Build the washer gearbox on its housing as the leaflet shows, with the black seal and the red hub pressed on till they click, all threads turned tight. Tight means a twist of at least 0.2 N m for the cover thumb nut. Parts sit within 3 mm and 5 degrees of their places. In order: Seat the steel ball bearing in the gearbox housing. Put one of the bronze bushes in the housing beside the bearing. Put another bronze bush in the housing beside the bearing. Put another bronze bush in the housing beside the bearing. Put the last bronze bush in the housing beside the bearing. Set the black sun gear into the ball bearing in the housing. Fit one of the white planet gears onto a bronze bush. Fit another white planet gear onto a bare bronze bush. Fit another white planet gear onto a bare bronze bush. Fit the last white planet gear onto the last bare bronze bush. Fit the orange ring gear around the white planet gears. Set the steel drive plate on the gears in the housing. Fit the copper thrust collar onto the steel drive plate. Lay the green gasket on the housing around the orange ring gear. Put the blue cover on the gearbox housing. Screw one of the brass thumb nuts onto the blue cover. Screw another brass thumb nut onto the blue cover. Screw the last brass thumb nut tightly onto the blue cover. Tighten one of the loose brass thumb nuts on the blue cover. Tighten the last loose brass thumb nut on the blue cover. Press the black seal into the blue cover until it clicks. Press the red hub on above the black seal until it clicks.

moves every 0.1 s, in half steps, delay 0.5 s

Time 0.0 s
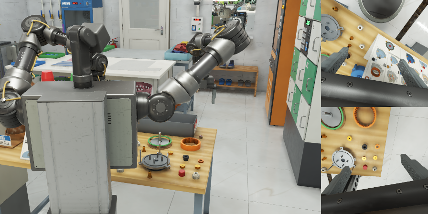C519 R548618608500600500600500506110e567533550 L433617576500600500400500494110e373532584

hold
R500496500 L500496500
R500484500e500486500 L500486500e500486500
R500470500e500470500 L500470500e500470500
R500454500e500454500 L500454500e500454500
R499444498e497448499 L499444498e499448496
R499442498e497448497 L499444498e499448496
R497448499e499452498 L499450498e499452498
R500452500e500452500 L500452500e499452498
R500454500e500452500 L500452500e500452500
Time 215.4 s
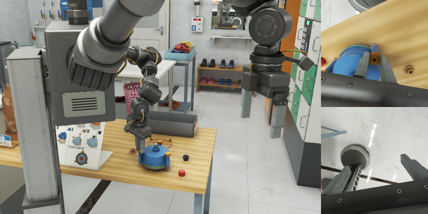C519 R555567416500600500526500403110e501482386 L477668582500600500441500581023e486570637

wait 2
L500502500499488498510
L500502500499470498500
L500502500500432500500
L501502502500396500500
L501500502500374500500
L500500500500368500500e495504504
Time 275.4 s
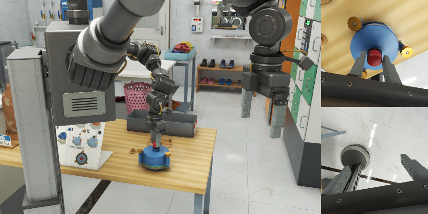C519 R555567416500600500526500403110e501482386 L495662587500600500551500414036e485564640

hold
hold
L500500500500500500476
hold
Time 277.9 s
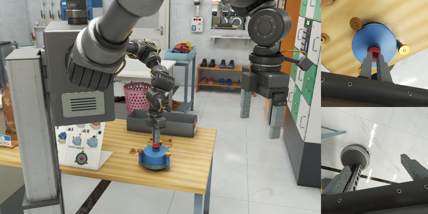C519 R554567416500600500526500403110e502482386 L495658587501600501551500414012e485562640

hold
L502482499500500500540
L502462499500500500540
L502434499500500500540
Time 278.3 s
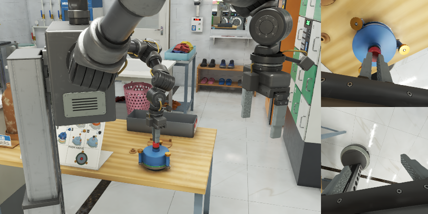C519 R555567416500600500526500403110e501482386 L495658587500600500551500414012e486560640

L498416501500500500540
L498408501500500500540
L500414500500500500540e508418504
Re500500500 L500436500501500502532e509424496
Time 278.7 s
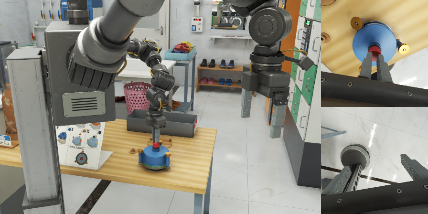C519 R555567416500600500526500403110e501482386 L495657587500600500551500414012e486560640

L500456500e510440492
L498480501e502470499
L500492500e502488499
Re502500499 Le500498500
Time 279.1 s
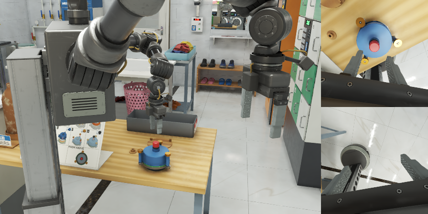C519 R555567416500600500526500403110e501482386 L495642587501600500551500414058e487549642

hold
hold
hold
hold
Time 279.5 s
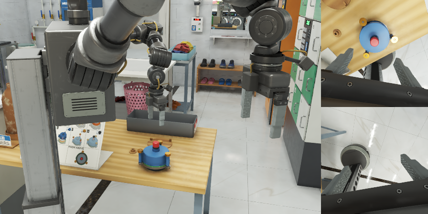C519 R555567416500600500526500403110e501482386 L495633587500600500551500414090e488538641

hold
hold
hold
hold
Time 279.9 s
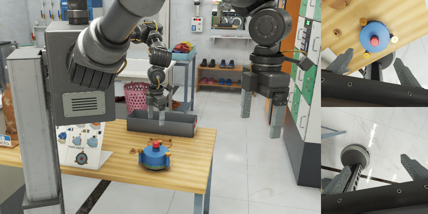C519 R555567416500600500526500403110e501482386 L495633587500600500551500414090e488538641

hold
hold
hold
hold
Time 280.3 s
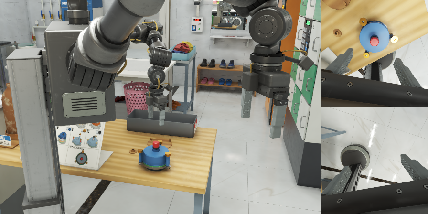C519 R555567416500600500526500403110e501482386 L495633587500600500551500414090e488538641

hold
hold
hold
hold
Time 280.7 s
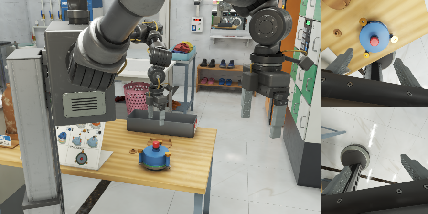C519 R555567416500600500526500403110e501482386 L495633587500600500551500414090e488538641

done
